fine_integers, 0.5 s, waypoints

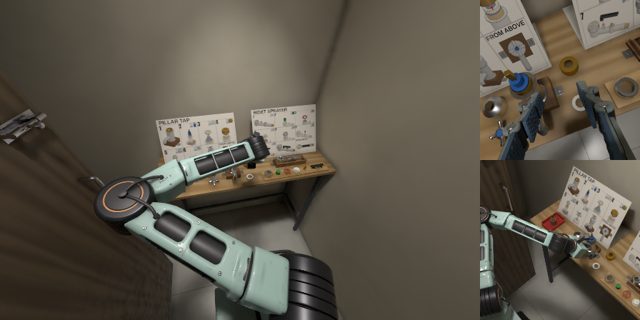R 564 -30 149, 65 -6 -76, -13 -99 -4, 53. Base. Camera 2 118 672, 73 -15 -67, -20 -98 0
56379,-2997,14902,29300,-2054,10837,5291,0,0,0

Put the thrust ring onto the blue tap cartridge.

55007,-5634,6606,27927,-878,13886,5337,11,9,0
